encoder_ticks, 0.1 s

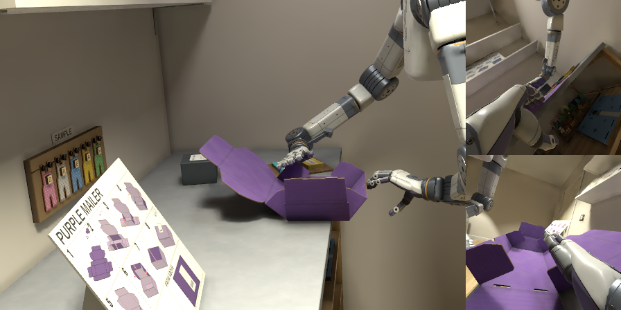R joints 23 40 -55 72 -42 66 88, 393 -115 841, -30 65 -70, 27 76 59, 29, tips 55 104 74, 26 143 97, 4 153 102, -18 147 96, -40 123 85. L joints -12 17 -83 84 -110 -58 107, 191 -96 790, 68 -31 -67, -53 43 -73, 76, tips 15 -1 124, 21 -92 125, 4 -92 125, -13 -93 122, -28 -94 107. Torso joints 816. Base. Camera 248 1558 1335, 21 -95 -23, -98 -19 -8
2307,2506,1420,2866,1573,2793,3053,29,55,104,74,26,143,97,4,153,102,-18,147,96,-40,123,85,1910,2242,1105,3008,800,1389,3269,76,15,-1,124,21,-92,125,4,-92,125,-13,-93,122,-28,-94,107,816,0,0,2048

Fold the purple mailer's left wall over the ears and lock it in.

2309,2495,1419,2837,1574,2807,3039,29,55,104,74,26,143,97,4,153,102,-18,147,96,-39,122,85,1911,2243,1105,3009,801,1390,3270,76,15,-1,124,21,-92,125,4,-92,125,-13,-92,122,-28,-94,107,816,0,0,2048
